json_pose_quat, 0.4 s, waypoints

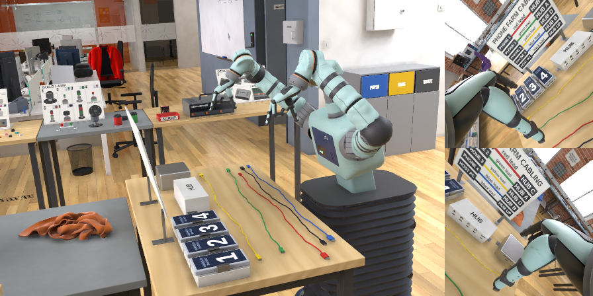R 528 -101 336, 0 0 -100, 100 0 0, 61, tips 13 -11 103, 13 89 104, 5 37 63. L 440 307 359, 0 0 -100, -100 0 0, 61, tips 13 11 103, 13 -89 104, 5 -37 63. Base. Camera 969 1653 696, -23 -93 -28, -97 25 -5
{"right": {"position": [0.528, -0.101, 0.336], "rotation": [0.002, -0.707, -0.707, 0.002], "gripper": 0.061, "thumb": [0.013, -0.011, 0.103], "index": [0.013, 0.089, 0.104], "middle": [0.005, 0.037, 0.063]}, "left": {"position": [0.440, 0.307, 0.359], "rotation": [0.002, 0.707, -0.707, -0.001], "gripper": 0.061, "thumb": [0.013, 0.011, 0.103], "index": [0.013, -0.089, 0.104], "middle": [0.005, -0.037, 0.063]}, "base": [0.000, 0.000, 0.000]}

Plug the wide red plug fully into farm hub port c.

{"right": {"position": [0.526, -0.100, 0.337], "thumb": [0.013, -0.010, 0.103], "index": [0.014, 0.089, 0.104]}, "left": {"position": [0.438, 0.308, 0.359], "thumb": [0.013, 0.010, 0.103], "index": [0.014, -0.089, 0.104]}, "base": [0.041, -0.002, 0.030]}
